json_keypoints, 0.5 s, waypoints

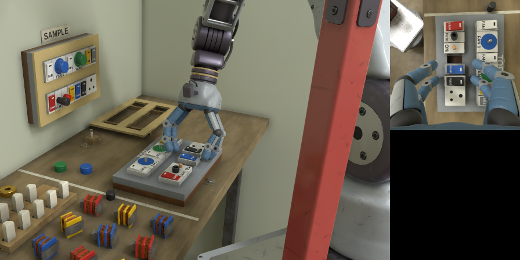R 728 51 837, -27 30 -92, 76 65 -1, 65, tips 18 -41 146, 18 41 146, -18 41 147, -18 -41 146. Base. Camera -35 469 1265, 80 -45 -40, -47 -88 5
{"arm": {"points": [759.6, 15.8, 947.2, 695.3, 23.5, 837.6, 760.0, 79.2, 836.7], "thumb": [18.5, -40.6, 146.4], "index": [18.4, 40.8, 146.5], "middle": [-18.4, 40.5, 146.6], "ring": [-18.4, -40.7, 146.5]}, "base": [0.0, 0.0, 0.000]}

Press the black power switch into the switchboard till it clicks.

{"arm": {"points": [749.2, 15.8, 965.8, 705.8, 32.0, 851.6, 748.2, 68.2, 854.2], "thumb": [18.5, -24.5, 146.5], "index": [18.4, 24.8, 146.5], "middle": [-18.4, 24.5, 146.7], "ring": [-18.4, -24.7, 146.5]}}
